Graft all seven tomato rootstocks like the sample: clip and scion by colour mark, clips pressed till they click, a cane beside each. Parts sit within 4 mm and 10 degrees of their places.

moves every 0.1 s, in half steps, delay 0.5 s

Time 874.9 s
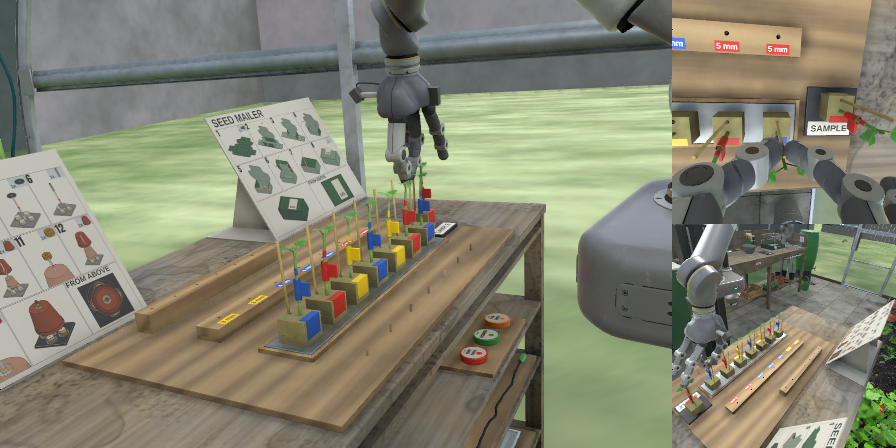C515 R530555536501599514548488587000t500487676i530605670m500510678r470605671e538448436

hold
Rt500502499m500496498
Rt500501500m500499500
Rt500499500m500501500
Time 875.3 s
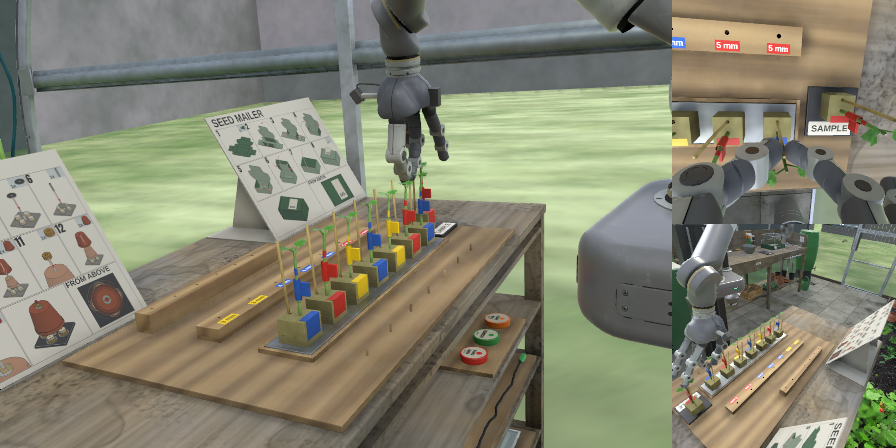C515 R530556536501599514548488587001t500486676i530605670m500511679r470605671e538448436

Rt500497500m500503500
Rt500496500m500504500
Rt500493500i500504497m500508500r500505497
Rt500485500i500511493m500515500r500512492
Ri500512492m500514500r500515490
Ri500510493r500513490
Ri500509493r500508493
Ri500507494m500501499r500505496
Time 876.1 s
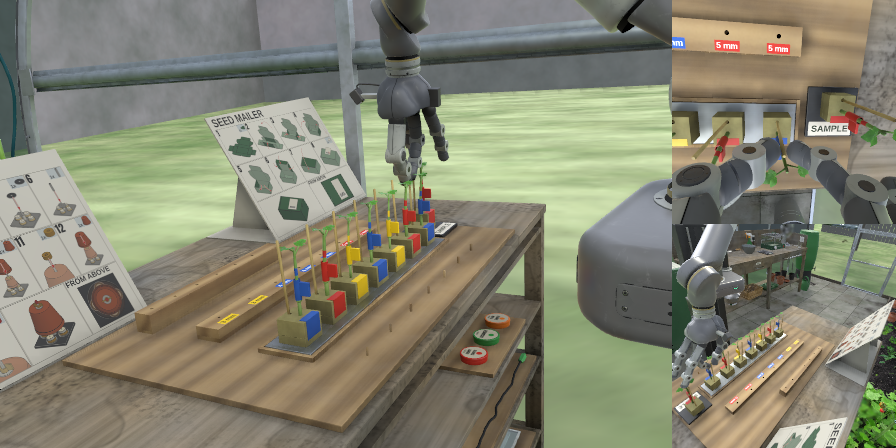C515 R530556536501599514548488587012t500481676i530607669m500516679r470607670e538448436

Ri500505496r500503497
hold
Rr500501499
hold
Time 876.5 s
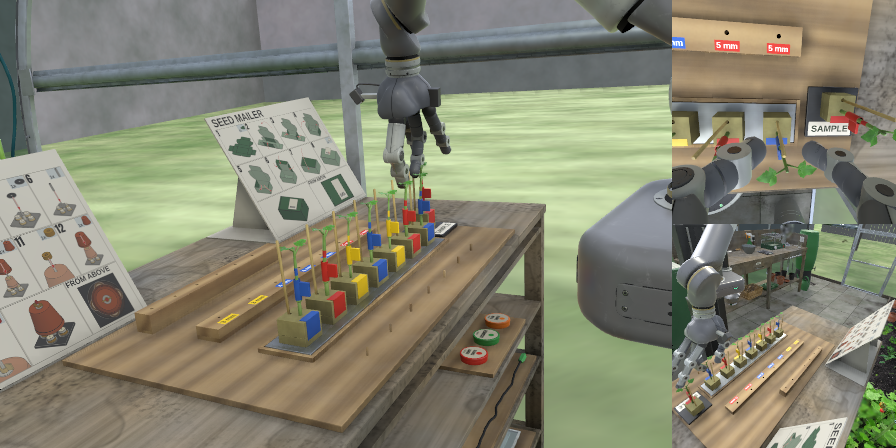C515 R530556536501599514548488587035t500470676i530621660m500528679r470622659e538448436

hold
R500488500
R500466500
R499442497
R497420493
R491408485
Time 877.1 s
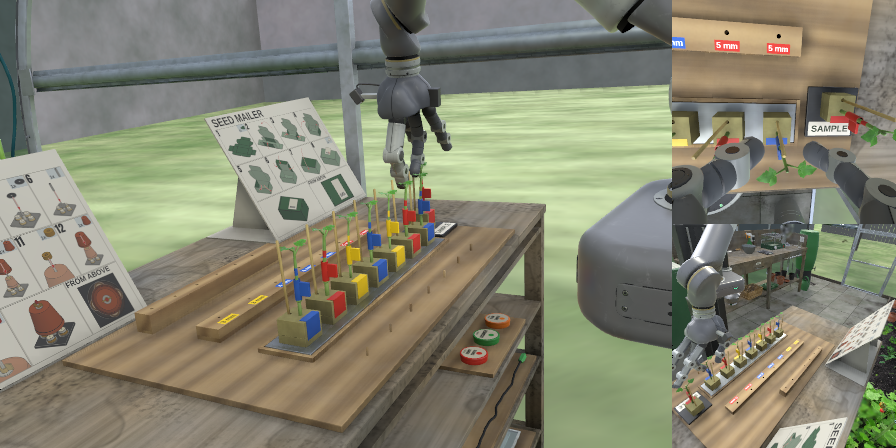C515 R530556536501599514548488587035t500470676i530624657m500528678r470625656e538448436

R485406471
R476416453
R468430436
R460446423
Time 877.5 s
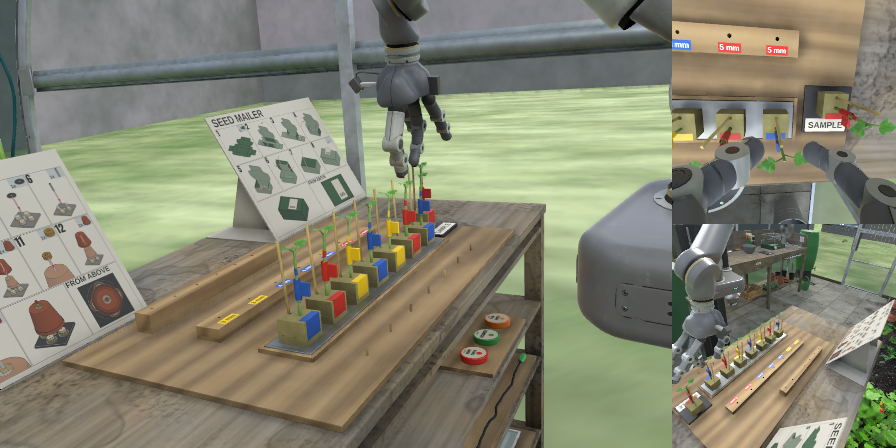C515 R530546535501599514548487587035t500470676i530624657m500528678r470625657e541444432

R455460415
R453472411e515474433
R451476410
R451478410
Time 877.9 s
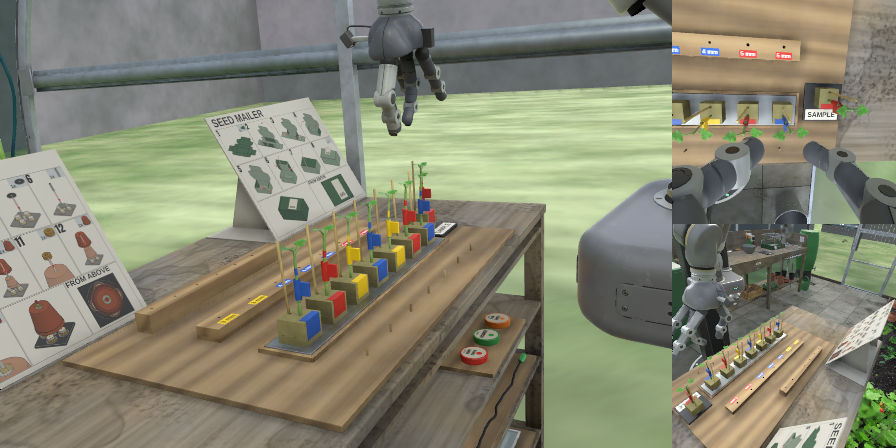C515 R526527528501599514548487587035t500470676i530624657m500528678r470625657e545436421

R456478414
R463482425
R470488444
R480492468
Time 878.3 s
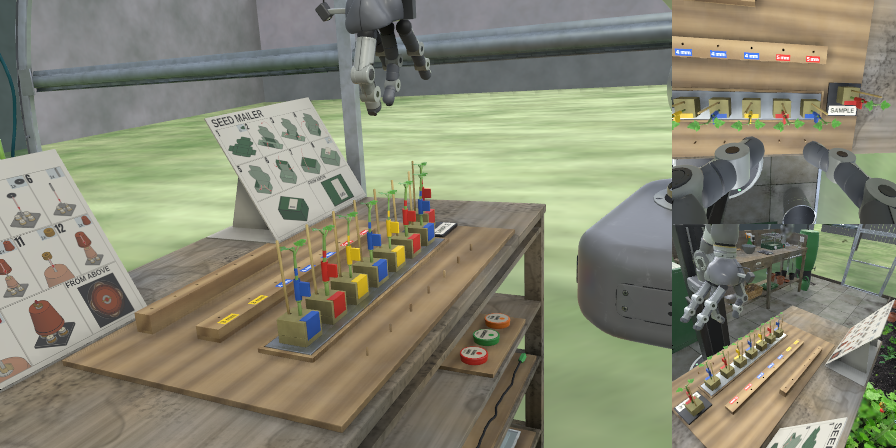C515 R516518509501599514548487587035t500470676i530624657m500528678r470625657e550429407

R492496487
R499500497500500500500
hold
hold
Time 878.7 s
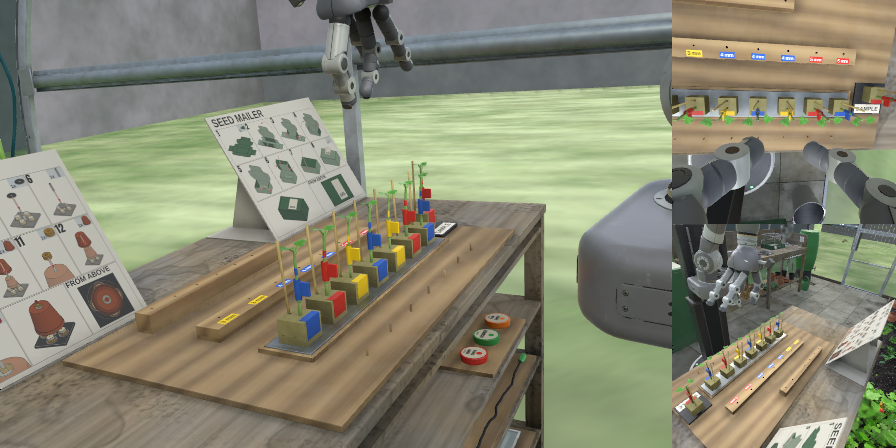C515 R507514492501599514548487587035t500470676i530624657m500528678r470625657e556425398

hold
hold
hold
hold
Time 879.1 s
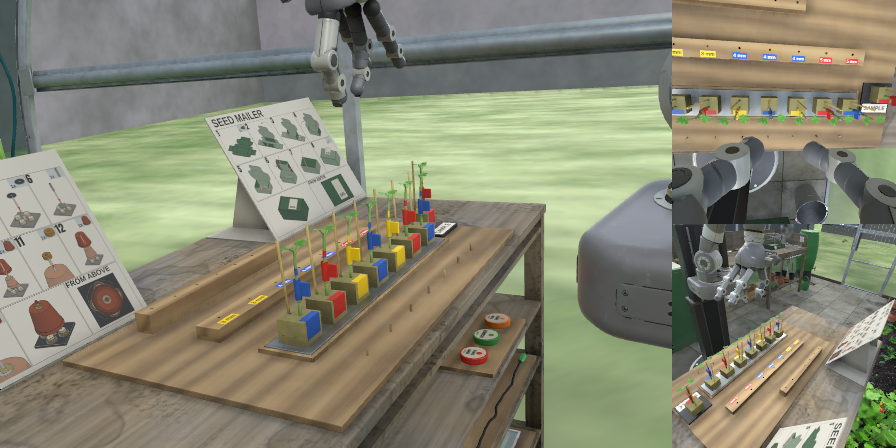C515 R505513489501599514548487587035t500470676i530624657m500528678r470625657e556425397

hold
hold
hold
hold
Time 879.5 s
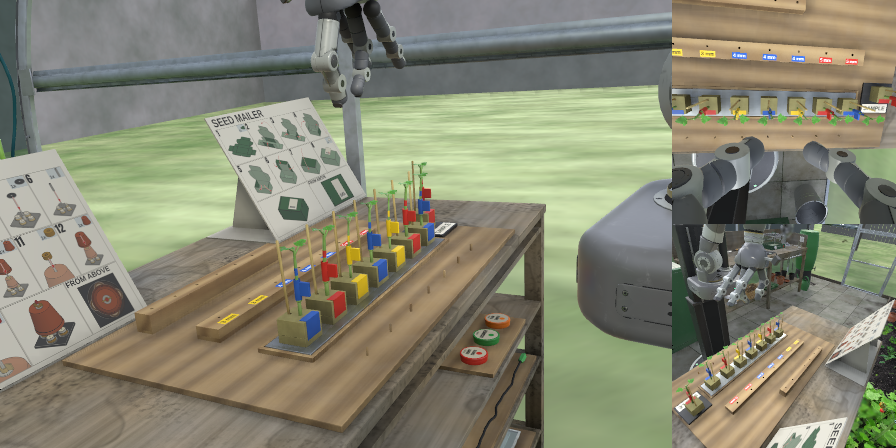C515 R505513489501599514548487587035t500470676i530624657m500528678r470625657e556425397

hold
hold
hold
hold
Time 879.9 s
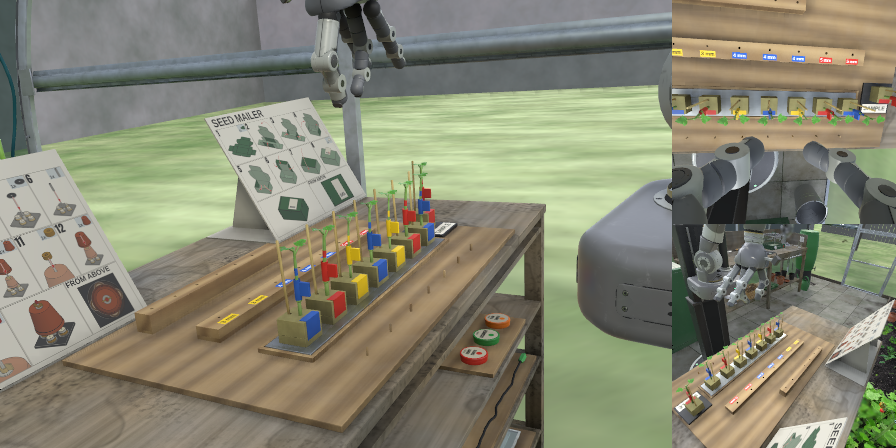C515 R505513489501599514548487587035t500470676i530624657m500528678r470625657e556425397

done
